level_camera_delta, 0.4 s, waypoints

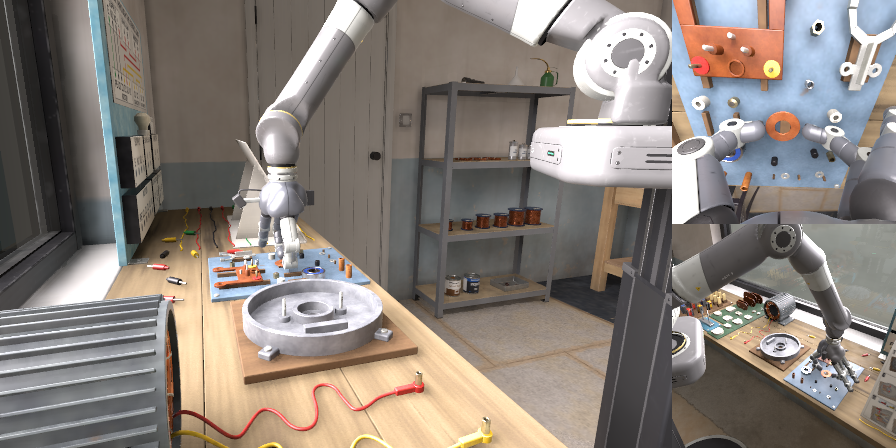R -108 274 846, 0 100 0, -30 0 95, 46, tips 0 -36 158, 30 125 157, 0 33 160, -30 125 157. Base. Camera 286, 0 22 98, 100 0 0

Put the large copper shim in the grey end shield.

R500500500500500500492t500503500i500500499m500495500r500500499 B500500500
